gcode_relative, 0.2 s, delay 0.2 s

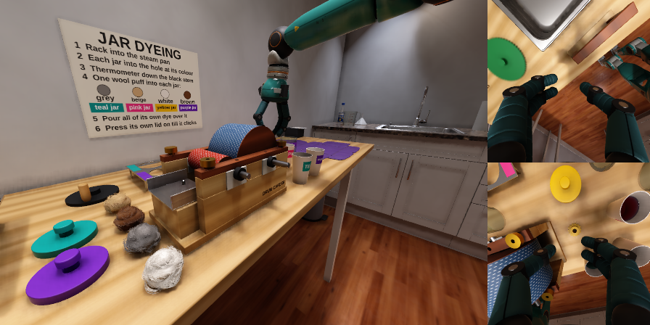R 496 -518 1016, 10 2 -100, -27 -96 -4, 38, tips 0 -29 146, 12 27 147, -12 27 146. L 376 326 1062, 3 1 -100, -70 -71 -3, 33, tips 0 26 145, 12 -25 147, -12 -25 147. Base. Head -46 17. Camera 173 -67 1083, 67 -69 -30, -72 -70 0

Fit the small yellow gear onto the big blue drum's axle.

T1 G91 G1 X-0.1 Y-0.6 Z-28.2 A-0.4 B0.9 C0.7 S38.5
T2 G91 G1 X0.0 Y0.0 Z0.0 A0.0 B0.0 C0.0 S33.6
